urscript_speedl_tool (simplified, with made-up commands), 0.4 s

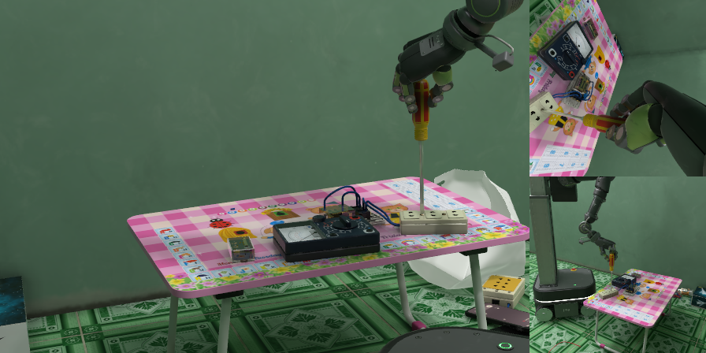R 238 254 1378, 12 81 57, -99 7 11, 16, tips 15 36 112, 25 66 113, 1 69 115, -12 46 59, -26 43 54. Camera 766, -1 26 97, 100 5 0

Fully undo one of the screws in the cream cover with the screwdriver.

speedl(in_tool([-0.003, -0.004, 0.000, -0.49, -0.07, -0.70]), a=5)
rq_move(251)
set_thumb([0.000, 0.000, 0.000])
set_index([0.000, 0.000, 0.000])
set_middle([0.000, 0.000, 0.000])
set_ring([0.000, 0.000, 0.000])
set_little([0.000, 0.000, 0.000])
